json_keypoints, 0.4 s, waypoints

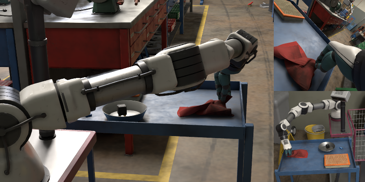R 729 564 45, 0 0 -100, -38 92 0, 0, tips 16 33 123, 21 45 124, 7 45 124, -13 47 121. Camera 727 -925 576, -18 93 -32, 98 18 -3
{"arm": {"points": [729.7, 563.7, 164.9, 733.1, 554.4, 44.9, 725.5, 572.9, 44.9], "thumb": [16.2, 32.8, 123.3], "index": [20.7, 45.2, 123.9], "middle": [7.2, 45.4, 124.2], "ring": [-12.7, 47.1, 121.4]}}

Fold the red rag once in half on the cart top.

{"arm": {"points": [724.2, 555.0, 181.5, 727.1, 546.3, 61.4, 719.6, 564.8, 61.5], "thumb": [18.5, 60.5, 111.7], "index": [18.6, 29.3, 115.5], "middle": [4.8, 37.8, 119.8], "ring": [-12.4, 46.8, 121.4]}}
